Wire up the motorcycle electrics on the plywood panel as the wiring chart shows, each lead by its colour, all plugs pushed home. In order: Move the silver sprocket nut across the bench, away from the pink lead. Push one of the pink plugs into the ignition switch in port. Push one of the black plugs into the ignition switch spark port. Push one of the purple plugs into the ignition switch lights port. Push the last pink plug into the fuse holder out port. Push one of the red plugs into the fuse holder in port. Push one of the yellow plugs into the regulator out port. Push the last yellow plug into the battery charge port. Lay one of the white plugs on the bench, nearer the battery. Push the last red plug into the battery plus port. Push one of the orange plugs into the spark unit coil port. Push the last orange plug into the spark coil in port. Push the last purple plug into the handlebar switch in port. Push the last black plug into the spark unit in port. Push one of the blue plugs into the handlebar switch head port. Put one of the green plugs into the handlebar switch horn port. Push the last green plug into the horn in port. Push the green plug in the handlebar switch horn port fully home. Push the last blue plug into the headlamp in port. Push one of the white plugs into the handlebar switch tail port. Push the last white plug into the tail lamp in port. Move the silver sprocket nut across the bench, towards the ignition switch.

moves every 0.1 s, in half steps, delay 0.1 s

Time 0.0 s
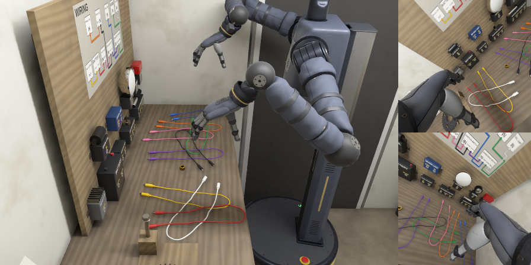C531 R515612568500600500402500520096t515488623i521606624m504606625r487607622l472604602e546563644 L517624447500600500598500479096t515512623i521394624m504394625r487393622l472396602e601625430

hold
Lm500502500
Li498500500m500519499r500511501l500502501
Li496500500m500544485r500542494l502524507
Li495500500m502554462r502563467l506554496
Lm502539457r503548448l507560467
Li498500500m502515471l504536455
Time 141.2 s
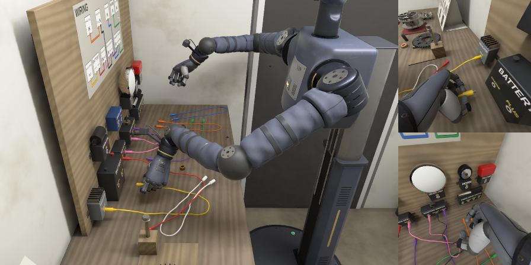C531 R479641578475584452429517568010t518529607i518565608m506543575r490540566l479539560e575605631 L453689466449584521501477597001t518465606i519444608m507455563r490457556l478459551e528630421

L472502498511498500500
L478502501t501496498
L484502502i501504498
hold
L498500499500500500500
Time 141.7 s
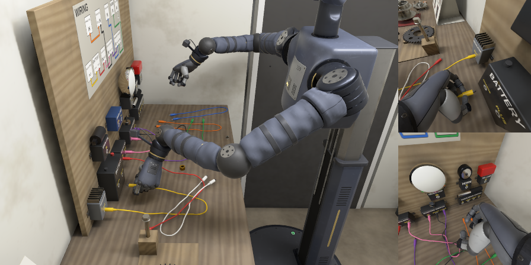C531 R479641578475584452429517568010t518529607i518565608m506543575r490540566l479539560e575605631 L448689466449583524501472596001t518465606i519444607m507455563r490457556l478459551e528630423

hold
hold
hold
hold
L491498500499498497500
L484498502501496494500
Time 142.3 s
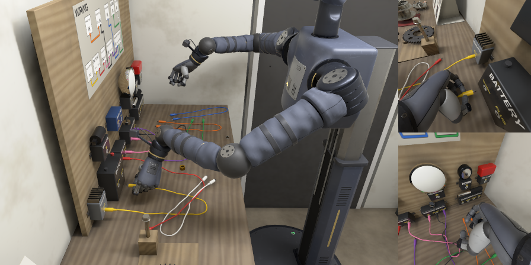C531 R479641578475584452429517568010t518529607i518565608m506543575r490540566l479539560e575605631 L448689466449583524500472596001t518465606i519444607m507455563r490457556l478459551e527629424

L481496503499496493500
L482498501499496493500
L485498500
L487498499
L491498500
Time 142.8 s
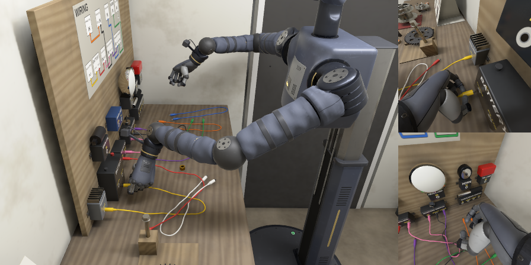C531 R479641578475584452429517568010t518529607i518565608m506543575r490540566l479539560e575605631 L443689466453585523496472596001t518465606i519444607m507455563r490457556l478459551e525627430

L493500501
L494500499
L494500499
L496500500
L496500500t501495498i501505497
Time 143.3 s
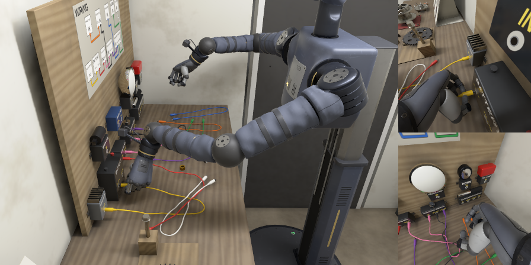C531 R479641578475584452429517568010t518529607i518565608m506543575r490540566l479539560e575605631 L441689466453585523496472596001t518465606i519444607m507455563r490457556l478459551e524627431

L494500499t501494498i501506497
Lt501493497i501507496
Lt501492496i501508495
Lt502490496i502509495
Lt502489495i502510494
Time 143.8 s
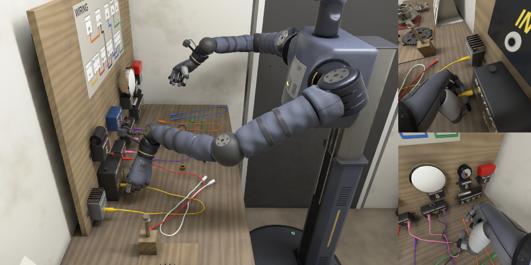C531 R479641578475584452429517568010t518529607i518565608m506543575r490540566l479539560e575605631 L441689466453585523496472596001t517465605i519444607m507455563r490457556l478459551e524626432

hold
hold
hold
Lt503484491i503515490
L494500499t503481489i504517488
L489500500t503480489i504518488
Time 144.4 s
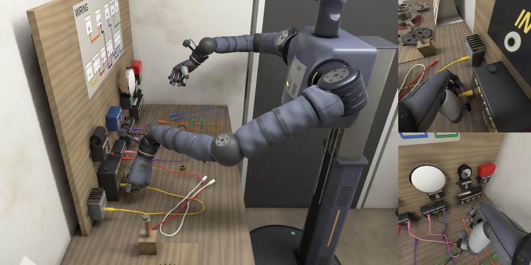C531 R479641578475584452429517568010t518529607i518565608m506543575r490540566l479539560e575605631 L441689466453585523496472596000t518465606i519444607m507455563r490457556l478459551e524626432

L483498499
L481498498t504481489i504519487
L477498496
L475498497
L475498497
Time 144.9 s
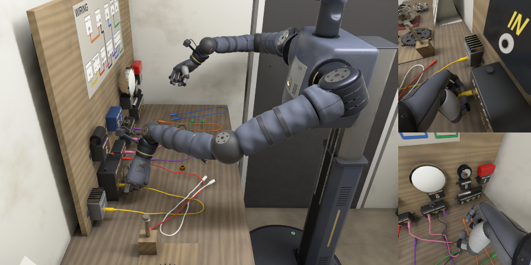C531 R480641578475584452429517568010t518529607i518565608m506543575r490540566l479539560e575605631 L439689466453585523496472596000t516464605i519443608m507455563r490457556l478459551e523625435

L477496496
L479496497
L484496497
L491498496
L497500497
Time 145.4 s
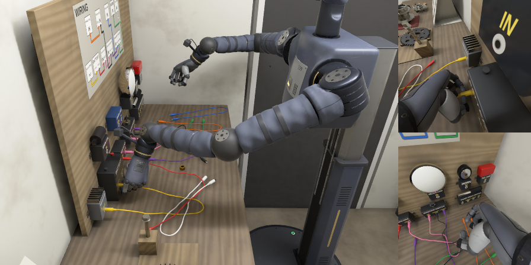C531 R480641578475584452428517568010t518529607i518565608m506543575r490540566l479539560e575605631 L438689466453585523496472596000t514464605i519443608m507455563r490457556l478459551e523625436

L503500497
L505500498t505481489i504519487
L505500498
Lt503484491i503515490m500499499r500499499l500499500
Lt502488494i502512493
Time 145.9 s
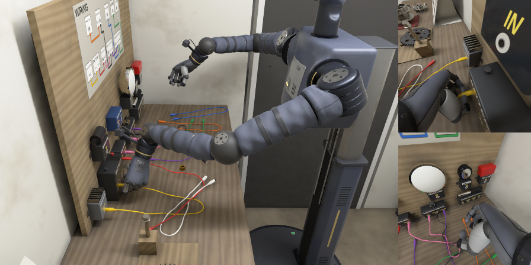C531 R479641578475584452429517568010t518529607i518565608m506543575r490540566l479539560e575605631 L439689466453585523496472596000t516464606i519444608m507455563r490457556l478459551e524626434

Lt503486492i503513491
Lt502487492i501513491
Lt503486492i501514491
Lt503484490i502515489m500500501
Lt502489494i501511493
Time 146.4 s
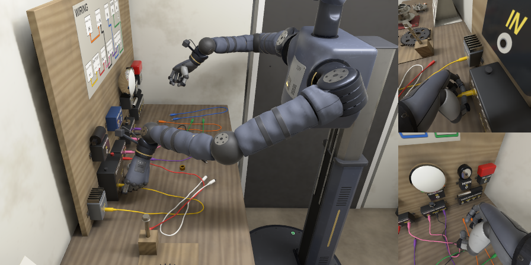C531 R479641578475584452429517568010t518529607i518565608m506543575r490540566l479539560e575605631 L439689466453585523496472596000t516464606i519444608m507454562r490456555l478458550e524626433

Lt501496498i501504498m500501500
Lt500501500i500499500m500500499
Lt500502500i500498500
Lt500503501i500497500
Lt500504501i500496500
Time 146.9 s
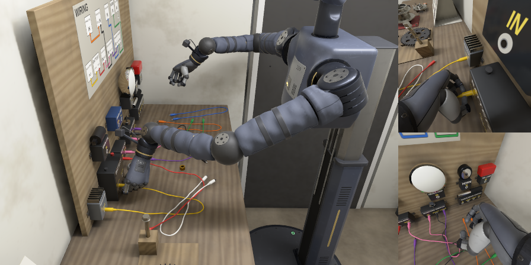C531 R479641578475584452429517568010t518529607i518565608m506543575r490540566l479539560e575605631 L439689466453585523496472596004t516467606i519442608m507454562r490456555l478458550e524626433

Lt501507501i500493500m500501505r500502504l500502503
Lt501503499m500502508l501503504
Li499497499m499500507r500502506l500501503
Lm499500506r500501503l501501506
Lm500500505
